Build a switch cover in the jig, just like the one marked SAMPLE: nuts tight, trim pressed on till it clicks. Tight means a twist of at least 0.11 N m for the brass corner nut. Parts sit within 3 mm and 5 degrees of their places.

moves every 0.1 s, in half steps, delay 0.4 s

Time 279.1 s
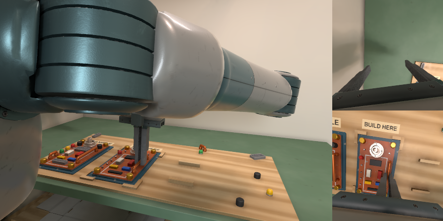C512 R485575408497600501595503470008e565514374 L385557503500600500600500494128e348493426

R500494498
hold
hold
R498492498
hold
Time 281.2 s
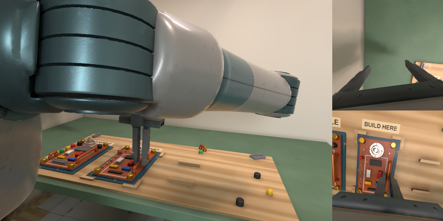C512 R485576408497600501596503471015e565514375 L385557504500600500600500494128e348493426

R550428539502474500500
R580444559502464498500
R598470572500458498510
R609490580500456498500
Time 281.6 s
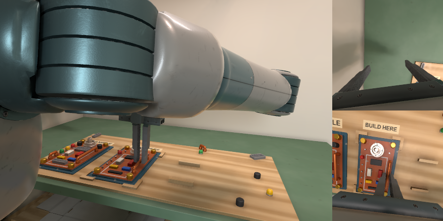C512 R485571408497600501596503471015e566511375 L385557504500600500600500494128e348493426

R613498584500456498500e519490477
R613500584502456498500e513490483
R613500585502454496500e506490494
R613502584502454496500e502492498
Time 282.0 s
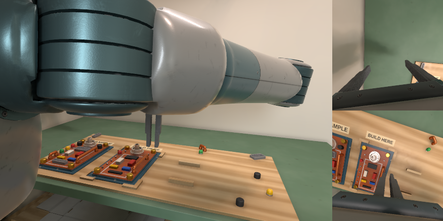C512 R499563418497600501600503492025e570506370 L385557504500600500600500494128e348493426

R613504585502454496500
R613508584502456498500
R607518580502458496500
R578536558502466496500
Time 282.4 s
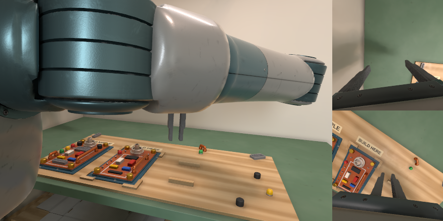C512 R518563433498600500598502519025e572505367 L385557504500600500600500494128e348493426

R544550533504474496500
R519548513
R506534504
R500518500
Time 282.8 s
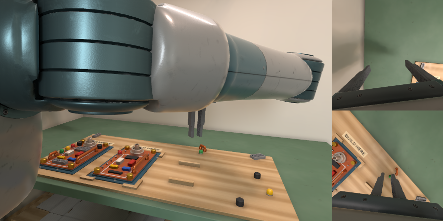C512 R537565447499600499590502543025e570504370 L385557504500600500600500494128e348492426

R498508500500500500500
hold
hold
hold
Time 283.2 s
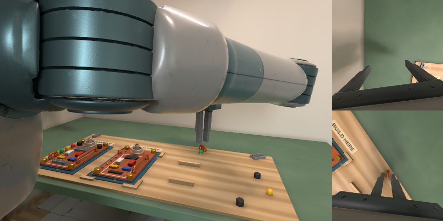C512 R541573450500600500586500551025e570507370 L385557504500600500600500494128e348492426

R502508494
R503516490
R503520490
R502518494
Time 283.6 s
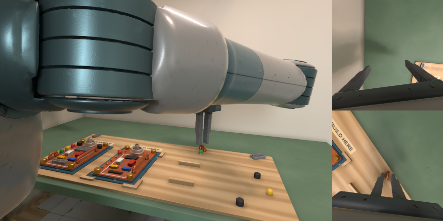C512 R540574450500600500586500551025e570508370 L385557504500600500600500494128e348492426

R500510496
hold
R498500498
R498498498502500500476
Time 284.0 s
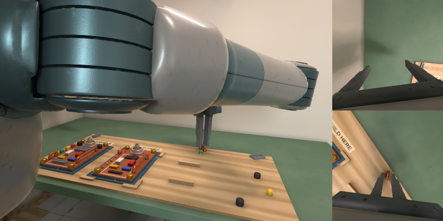C512 R541576449500600500586500551025e571509369 L385557504500600500600500494128e348492426

hold
hold
hold
hold
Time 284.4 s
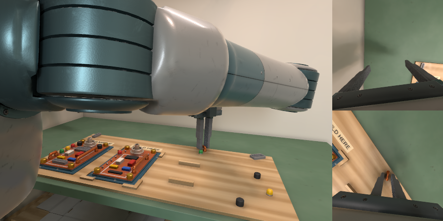C512 R541578449500600500586500551025e571510369 L385557504500600500600500494128e348492426

R498504498
R498506498
hold
hold
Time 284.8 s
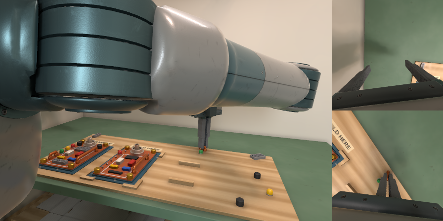C512 R541577449500600501586500551008e571509368 L385557503500600500600500494128e348493426

R500486498498502500500
R498460496498506500500
R486426493498514500500
R469404484500520500500
R438420466500526498500
R409452451500528500500
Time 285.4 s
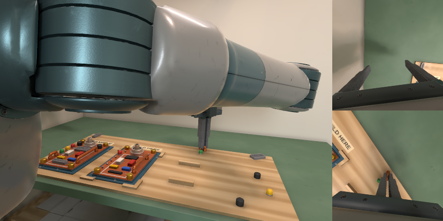C512 R541577449500600500587500550008e571509369 L385557504500600500600500494128e348493426

R390480442498530500500
R382494439498530500500
R380498437498530500500e481504523
R380500437500530502500e478504527
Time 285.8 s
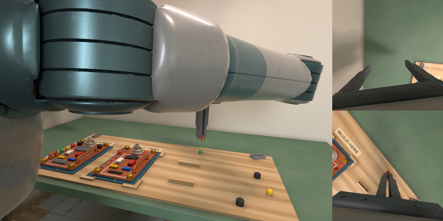C512 R535563446500600501592500539008e571504369 L385557503500600500600500494128e348492426

R380498437500530502500e474504532
R380498437498530502500e464510540
R380498437498530502500e461506544
R380500437498530502500
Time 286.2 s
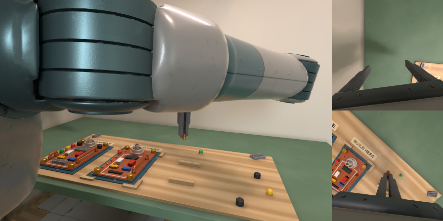C512 R516562436501600501597499522008e569504371 L385557504500600500600500494128e348492426

R380500437500530500500
R380498437498530500500
R380498437498530500500
R382500437498530502500
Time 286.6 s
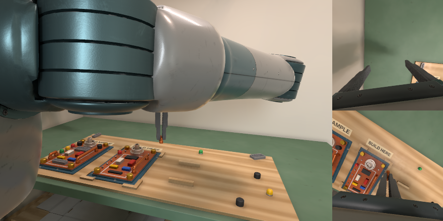C512 R495562425500600501600500504008e563505378 L385557504500600500600500494128e348493426

R386510439500530502500
R394522442500528502500
R423540458500522500500
R456552475
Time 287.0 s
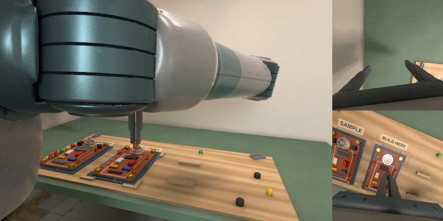C512 R475562415501600500599499487008e552506388 L385557504500600500600500494128e348493426

R483546489
R496532494500502502500
hold
R500506498
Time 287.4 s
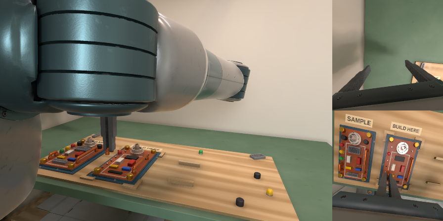C512 R459567406501600500596499472008e541511395 L385557504500600500600500494128e348493426

hold
hold
hold
hold
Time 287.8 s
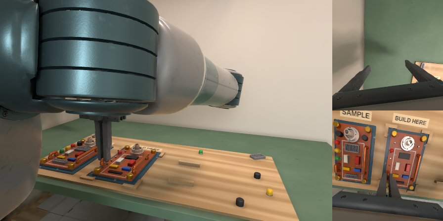C512 R458572406500600500596500470008e541514394 L385557504500600500600500494128e348493426

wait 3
R502500496500500496500
R502502496498500492500
R502504496
R502506498
R502506498
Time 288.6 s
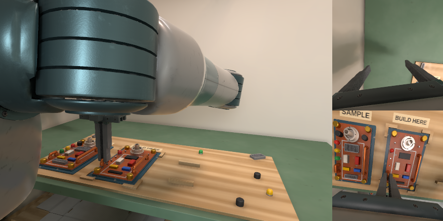C512 R458572406500600500596500470008e541514395 L385557504500600500600500494128e348493426

R502506498
hold
hold
hold
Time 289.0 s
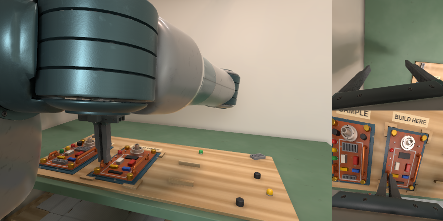C512 R458574405504600499595496470008e539514396 L385557504500600500600500494128e348493426

R500502498
R500506498
R500510498
R500512498
hold
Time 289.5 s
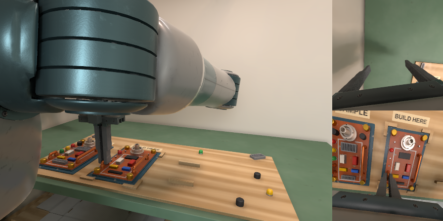C512 R458574406503600499595496470008e539514395 L385557504500600500600500494128e348493426

hold
hold
R500502498
R500494498
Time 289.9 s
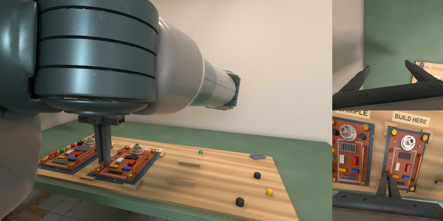C512 R458575406504600500595497470008e539515395 L385557503500600500600500494128e348493426

hold
hold
hold
hold
hold
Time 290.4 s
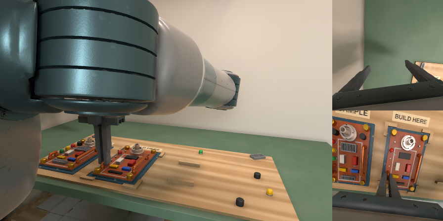C512 R458575406503600500595497470008e539515395 L385557504500600500600500494128e348493426

R500500498
R500502498
hold
R500502498498500500514
R500500498498500500507
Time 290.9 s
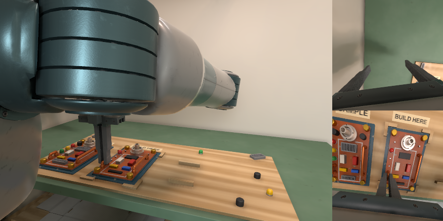C512 R458574406503600499595497470008e539515395 L385557504500600500600500494128e348493426

R500498496
R500478496
R506458498500498500500
R530436504500494500500
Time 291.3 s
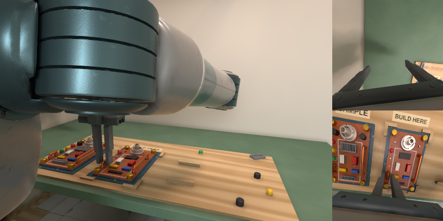C512 R458575406503600499595497470015e539515395 L385557504500600500600500494128e348493426

R561430510500490500500e551446475
R593448517500486500500
R615472521500484502540
R628490525500484502540
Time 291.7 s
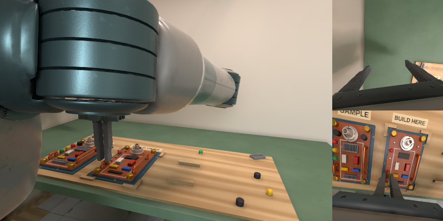C512 R459569406504600499596496472015e540511395 L385557504500600500600500494128e348493426

R632498526500484500530
R634500526500484500500
R634500526500484500500
R634498526500484500500
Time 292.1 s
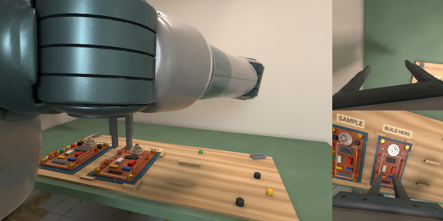C512 R477563410503600499598497480055e555506385 L385557504500600500600500494128e348493426

R632498524500484500500
R632500524500482500500e552492427
R632500526500482500500e546490431
R632500526502484500500e538490438
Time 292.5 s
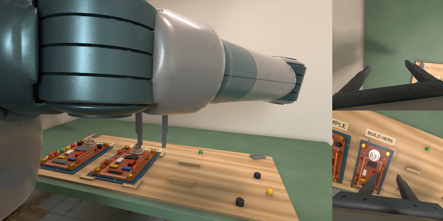C512 R496563414502600499599498488066e567506374 L385557504500600500600500494128e348493426

R632498526502484500500e531494446
R632498526502484498500e527494450
R632498526502484498500
R632498524502484500500
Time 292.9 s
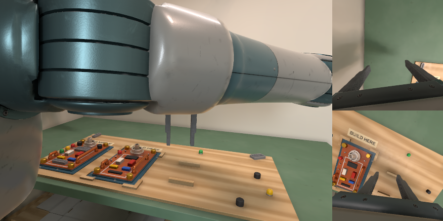C512 R522563420501600499600499500066e579504358 L385557504500600500600500494128e348493426

R632498526500484500500
R632498526500484500500
R630498526502482500500
R630498526502482498500
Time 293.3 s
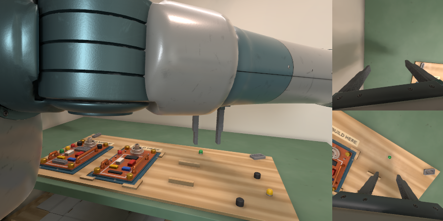C512 R545563424501600499600499509066e583503349 L385557504500600500600500494128e348493426

R630502524502482498500
R622518525502484498500
R607536522502484500500
R573554516502488498500
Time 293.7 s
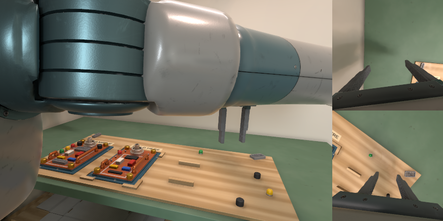C512 R567564429500600499598500519066e585503346 L385557504500600500600500494128e348493426

R537558508502490498500
R510548501
R498532500
R496516500
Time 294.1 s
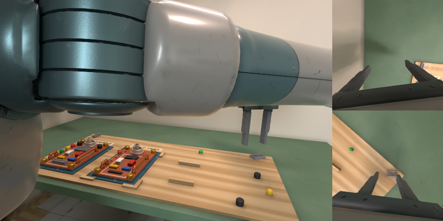C512 R587569433499600500596501528066e584504348 L385557504500600500600500494128e348493426

R496508500
hold
hold
hold
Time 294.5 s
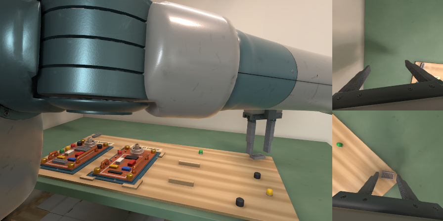C512 R588576434500600500595500531066e583507348 L385557504500600500600500494128e348493426

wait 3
R496496498
hold
hold
R498496498
hold
hold
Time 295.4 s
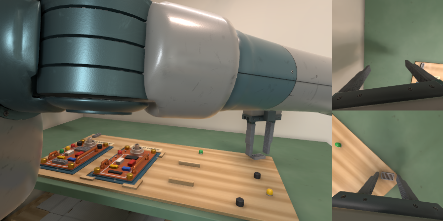C512 R588576434500600500595500531066e583507348 L385557504500600500600500494128e348493426

R500494494
R501492490
R503494488500502500500
R501496488
R500500492
R500500494
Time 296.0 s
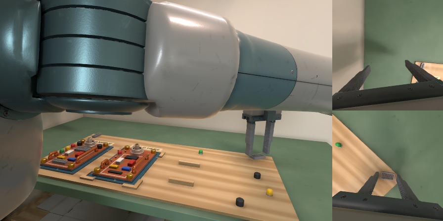C512 R588576433500600500595500531066e584507347 L385557504500600500600500494128e348493426

hold
hold
R498498498
hold
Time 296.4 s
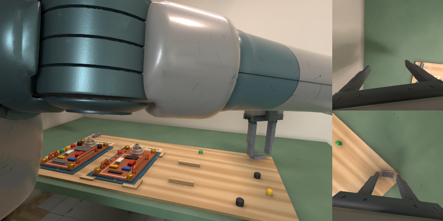C512 R589576432500600500595500530066e584507346 L385557504500600500600500494128e348493426

hold
R498504498
R498512498
R498514498
R498512498
R498508498
hold
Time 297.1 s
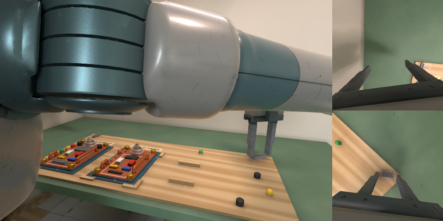C512 R589577432500600500595500530066e584508346 L385557504500600500600500494128e348493426

hold
hold
R498496498500500500460
R498496498500500500460
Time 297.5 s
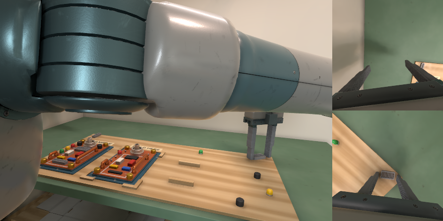C512 R589579432500600500595500530066e584508346 L385557504500600500600500494128e348493426

R498496498500500500460
R498498498500500500490
R496498498500500500490
R496500498500500500490
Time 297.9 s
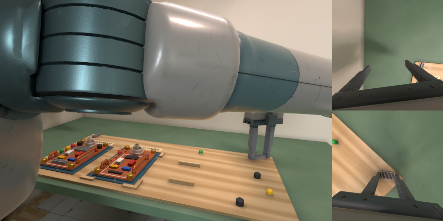C512 R589579432500600500595500530049e584508346 L385557504500600500600500494128e348493426

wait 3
R498476498
R494450498500504500500e499480510
R476418497500508500500e500466506
R451408493500514500500
R415428489500518500500
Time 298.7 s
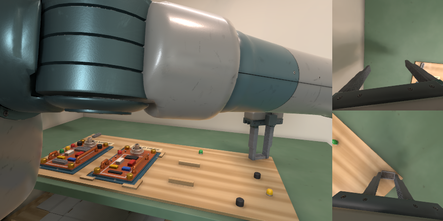C512 R588579432500600500595500530049e584508346 L385557504500600500600500494128e348493426

R387460487500520500500
R367486486498520500500
R359496486498520500500
R357498484498520502500
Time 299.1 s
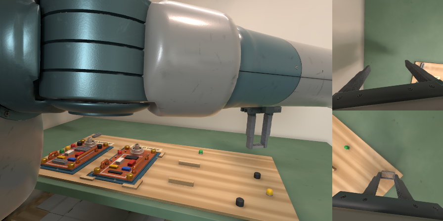C512 R582566431500600501597500523049e585503345 L385557503500600500600500494128e348493426

R357498484500520502500
R357498484500518502500
R357498484500518502500e475506550
R357498484498520502500e469504558
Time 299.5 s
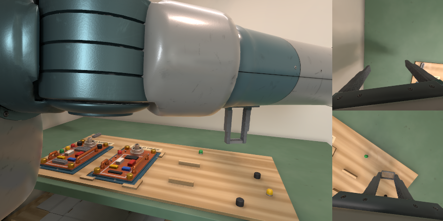C512 R559565429501600500599499511049e584504348 L385557504500600500600500494128e348493426

R357498484498520502500e466504562
R359498484500520502500e458510569
R359498484500520500500e452510573
R359498484500520500500e446508577
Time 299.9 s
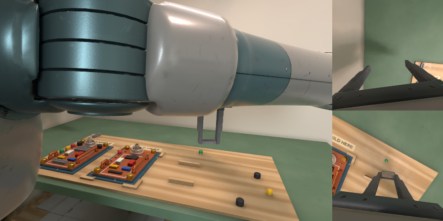C512 R536564427501600500600499500049e580505354 L385557504500600500600500494128e348493426

R359498484500518500500
R359498484500518502500
R361500484500520502500
R363506484498520502500
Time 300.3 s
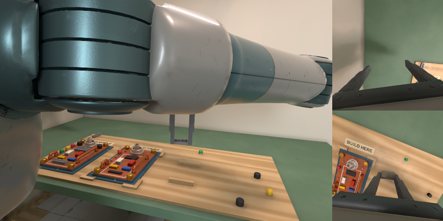C512 R512565424501600500599499488049e573506366 L385557504500600500600500494128e348492426

R371518486500518500500
R405538490500514500500
R444554493
R478550495500504502500
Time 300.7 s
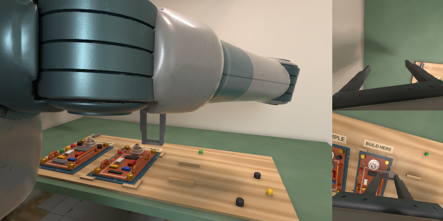C512 R488565422500600500597500477049e561507380 L385557504500600500600500494128e348493426

R494534496500502502500
R500516498
hold
R500502498
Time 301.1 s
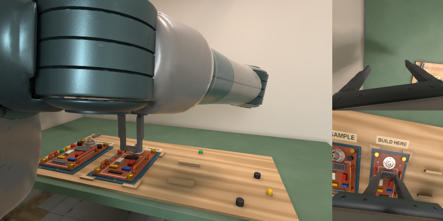C512 R475573421501600500596499471049e552513387 L385557504500600500600500494128e348493426

hold
hold
hold
hold
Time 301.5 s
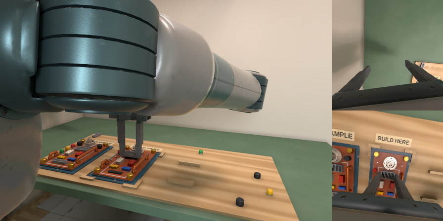C512 R475575421500600500595500470049e553514386 L385557504500600500600500494128e348493426

hold
hold
hold
R502500498
hold
hold
R500498498
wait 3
